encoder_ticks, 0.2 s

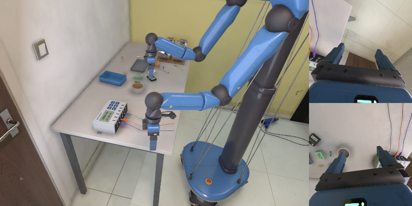R joints -3 20 95 0 -114 3, 540 -195 239, 0 0 -100, 0 100 0, 94. L joints 14 23 79 0 -102 -14, 560 335 182, 0 0 -100, 0 100 0, 94. Torso joints 831. Base. Camera 624 971 887, -8 -79 -61, -100 7 4
2018,2271,3124,2048,749,2078,94,2207,2312,2943,2048,889,1889,94,831,0,0,2048

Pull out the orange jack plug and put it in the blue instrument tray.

2017,2271,3123,2047,749,2079,94,2207,2313,2941,2048,890,1889,94,831,11,-37,2123
